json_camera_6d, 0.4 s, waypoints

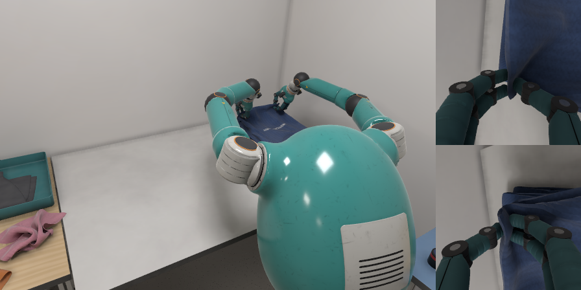R 307 -208 1622, -33 39 86, 36 89 -27, 2, tips 0 -11 145, 12 8 145, -12 7 146. L 116 -160 1530, -12 38 92, 44 85 -29, 1, tips 0 13 144, 12 -6 146, -12 -4 147. Base. Camera 1531, 3 -88 -48
{"right": {"position": [0.307, -0.208, 1.622], "rotation": [0.872, -0.217, 0.440, 0.358, 0.894, -0.268], "gripper": 0.002, "thumb": [0.000, -0.011, 0.145], "index": [0.012, 0.008, 0.145], "middle": [-0.012, 0.007, 0.146]}, "left": {"position": [0.116, -0.160, 1.530], "rotation": [0.889, -0.370, 0.268, 0.441, 0.849, -0.290], "gripper": 0.001, "thumb": [0.000, 0.013, 0.144], "index": [0.012, -0.006, 0.146], "middle": [-0.012, -0.004, 0.147]}, "base": [0.000, 0.000, 0.000]}

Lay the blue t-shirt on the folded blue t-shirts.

{"right": {"position": [0.296, -0.200, 1.645], "rotation": [0.871, -0.216, 0.441, 0.349, 0.904, -0.246], "gripper": 0.000, "thumb": [0.000, 0.019, 0.126], "index": [0.012, -0.015, 0.133], "middle": [-0.012, -0.015, 0.134]}, "left": {"position": [0.107, -0.152, 1.552], "rotation": [0.890, -0.378, 0.255, 0.439, 0.860, -0.260], "gripper": 0.000, "thumb": [0.000, -0.017, 0.127], "index": [0.012, 0.018, 0.133], "middle": [-0.012, 0.021, 0.132]}, "base": [0.000, 0.000, 0.000]}
